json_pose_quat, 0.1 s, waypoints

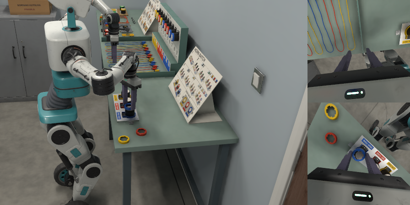R 297 -298 81, 0 -1 -100, -42 91 0, 53. L 330 195 131, 0 0 -100, -13 -99 0, 60. Base. Camera -80 -1683 937, 30 81 -50, 95 -32 5
{"right": {"position": [0.297, -0.298, 0.081], "rotation": [0.003, 0.216, -0.976, 0.002], "gripper": 0.053}, "left": {"position": [0.330, 0.195, 0.131], "rotation": [0.001, -0.998, 0.065, 0.002], "gripper": 0.060}, "base": [0.000, 0.000, 0.000]}

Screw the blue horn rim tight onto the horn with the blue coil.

{"right": {"position": [0.303, -0.287, 0.078], "rotation": [-0.002, 0.283, -0.959, 0.001], "gripper": 0.043}, "left": {"position": [0.330, 0.194, 0.131], "rotation": [-0.001, -0.998, 0.065, 0.000]}}
